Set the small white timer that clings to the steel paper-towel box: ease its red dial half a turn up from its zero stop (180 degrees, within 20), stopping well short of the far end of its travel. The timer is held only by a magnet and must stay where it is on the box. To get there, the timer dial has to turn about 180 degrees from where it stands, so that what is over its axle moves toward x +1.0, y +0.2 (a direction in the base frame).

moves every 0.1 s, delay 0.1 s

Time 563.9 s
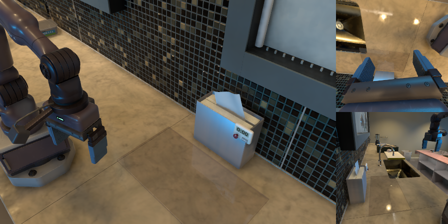C540 R456609346498600495413500549094e402543397

hold
R504503502501502498500
R511507504504504494500
R519512508507507491500
R526517511510510488500
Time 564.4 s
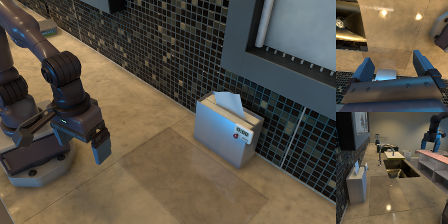C540 R459611347503600499415503553094e403543397

R535522515514513485500
R542526518518517483500
R546528520522520484500
R547528520524520487489
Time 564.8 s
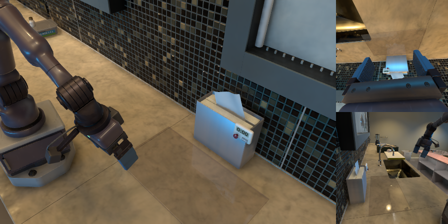C540 R473620353524596515427507568094e408546391

R546527520525520490500
R546527521527520493485
R546526521529519495500
R546525522530517497489
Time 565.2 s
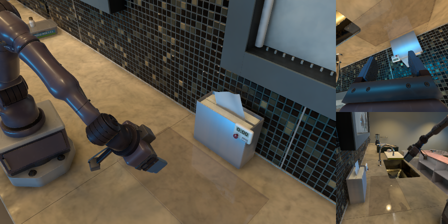C540 R493632362546580538451487586073e418554381

R546524522530516499500
R545524523531514501489
R545523524531513502500e530544484
R546522524532512503490e530547488
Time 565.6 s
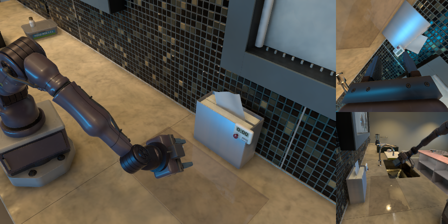C540 R515644373559554559474443578051e430569370

R546520526533510503500e529552492
R546518527533509503489
R542514526531508503500
R538511524527507503500
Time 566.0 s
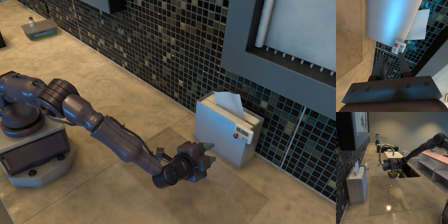C540 R535652384567526570488412545030e443591366

R532507522523505502500
R526504519520504501500
R520501515515503501500
R514500512511502501500
